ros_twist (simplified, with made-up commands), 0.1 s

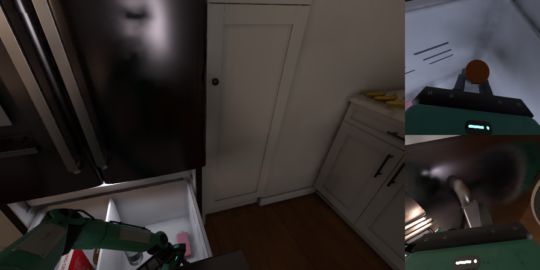R 293 44 648, 55 69 -47, -42 -26 -87, 33. L 475 194 413, -3 -64 -77, -100 5 -1, 28. Base. Head 17 32. Camera 140 27 1344, 81 25 -53, 29 -96 0

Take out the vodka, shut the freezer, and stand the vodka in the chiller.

right_twist: {linear: {x: 0.000, y: 0.000, z: 0.000}, angular: {x: 0.00, y: 0.00, z: 0.00}}
right_gripper: {position: 0.000}
left_twist: {linear: {x: 0.000, y: 0.000, z: 0.000}, angular: {x: 0.00, y: 0.00, z: 0.00}}
left_gripper: {position: 0.000}
cmd_vel: {linear: {x: 0.000, y: 0.000}, angular: {z: 0.00}}
head: {pan: 0.00, tilt: 0.00}
